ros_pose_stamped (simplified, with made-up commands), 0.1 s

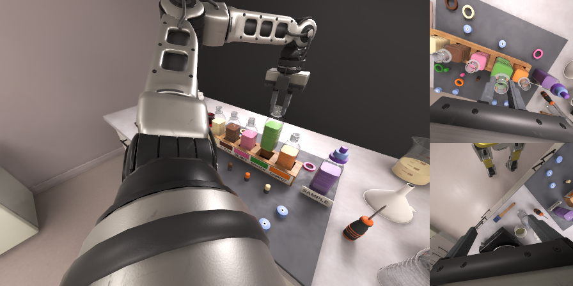R 340 -72 381, 0 0 -100, 0 100 0, 110. L 399 475 251, 0 0 -100, 63 -78 0, 26. Base. Head 74 37. Camera 64 84 463, 22 77 -60, 96 -28 0
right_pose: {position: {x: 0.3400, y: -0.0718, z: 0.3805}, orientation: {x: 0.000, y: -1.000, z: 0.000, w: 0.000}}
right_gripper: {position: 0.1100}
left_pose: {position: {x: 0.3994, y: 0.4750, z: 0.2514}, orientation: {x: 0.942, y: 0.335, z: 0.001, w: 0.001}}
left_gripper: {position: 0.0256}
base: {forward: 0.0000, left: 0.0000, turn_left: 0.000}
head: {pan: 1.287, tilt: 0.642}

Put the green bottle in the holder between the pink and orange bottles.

right_pose: {position: {x: 0.3403, y: -0.0715, z: 0.3803}, orientation: {x: 0.000, y: -1.000, z: 0.000, w: 0.000}}
left_pose: {position: {x: 0.3903, y: 0.4691, z: 0.2404}, orientation: {x: 0.943, y: 0.333, z: 0.000, w: 0.003}}
left_gripper: {position: 0.0000}
head: {pan: 1.285, tilt: 0.642}
